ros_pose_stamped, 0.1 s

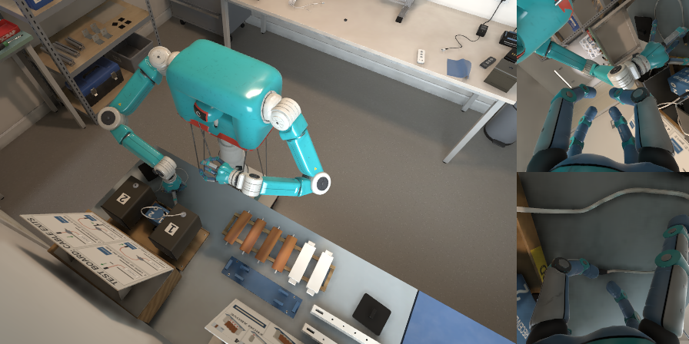R 352 -81 16, 0 -1 -100, -70 71 -1, 20, tips 0 -17 111, 96 0 109, 0 16 111, -100 0 105. L 289 84 285, 5 -99 -13, -20 12 -97, 29, tips 0 21 123, 22 0 123, 0 -21 123, -22 0 123. Base. Camera 773 596 1337, -46 -26 -85, -51 86 2
right_pose: {position: {x: 0.3521, y: -0.0807, z: 0.0155}, orientation: {x: 0.379, y: -0.925, z: 0.006, w: 0.004}}
right_gripper: {position: 0.0196}
right_thumb: {thumb_x: 0.0000, thumb_y: -0.0166, thumb_z: 0.1111}
right_index: {index_x: 0.0962, index_y: 0.0000, index_z: 0.1085}
right_middle: {middle_x: 0.0000, middle_y: 0.0164, middle_z: 0.1112}
right_ring: {ring_x: -0.1000, ring_y: 0.0000, ring_z: 0.1047}
left_pose: {position: {x: 0.2895, y: 0.0842, z: 0.2849}, orientation: {x: 0.091, y: -0.746, z: 0.658, w: 0.048}}
left_gripper: {position: 0.0292}
left_thumb: {thumb_x: 0.0000, thumb_y: 0.0212, thumb_z: 0.1227}
left_index: {index_x: 0.0218, index_y: 0.0000, index_z: 0.1231}
left_middle: {middle_x: 0.0000, middle_y: -0.0214, middle_z: 0.1231}
left_ring: {ring_x: -0.0220, ring_y: 0.0000, ring_z: 0.1233}
base: {forward: 0.0000, left: 0.0000, turn_left: 0.000}

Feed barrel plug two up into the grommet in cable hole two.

right_pose: {position: {x: 0.3520, y: -0.0805, z: 0.0163}, orientation: {x: 0.378, y: -0.926, z: 0.008, w: 0.000}}
right_gripper: {position: 0.0197}
right_index: {index_x: 0.0964, index_y: 0.0000, index_z: 0.1088}
right_middle: {middle_x: 0.0000, middle_y: 0.0165, middle_z: 0.1113}
right_ring: {ring_x: -0.0975, ring_y: 0.0000, ring_z: 0.1069}
left_pose: {position: {x: 0.2896, y: 0.0842, z: 0.2847}, orientation: {x: 0.091, y: -0.746, z: 0.658, w: 0.048}}
left_gripper: {position: 0.0296}
left_thumb: {thumb_x: 0.0000, thumb_y: 0.0213, thumb_z: 0.1226}
left_index: {index_x: 0.0220, index_y: 0.0000, index_z: 0.1232}
left_middle: {middle_x: 0.0000, middle_y: -0.0221, middle_z: 0.1232}
left_ring: {ring_x: -0.0227, ring_y: 0.0000, ring_z: 0.1232}
